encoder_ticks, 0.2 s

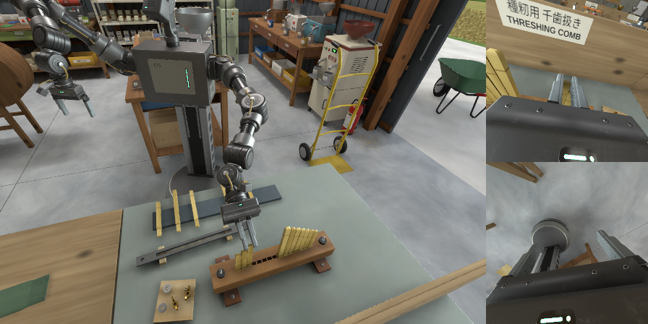R joints -24 144 28 128 -51 32 165, 409 -333 270, 0 0 -100, 0 -100 0, 110. L joints 86 30 -103 48 -14 -37 113, 887 445 196, 88 37 -29, 39 -92 -1, 15. Torso joints 709. Base. Camera 1182 439 769, -74 -5 -67, -9 100 3
1778,3691,2370,3502,1469,2409,3922,110,3026,2390,875,2592,1886,1632,3331,15,709,0,0,2048

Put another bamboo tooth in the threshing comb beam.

1778,3691,2370,3502,1469,2409,3923,110,3019,2387,874,2585,1896,1634,3329,0,709,0,0,2048
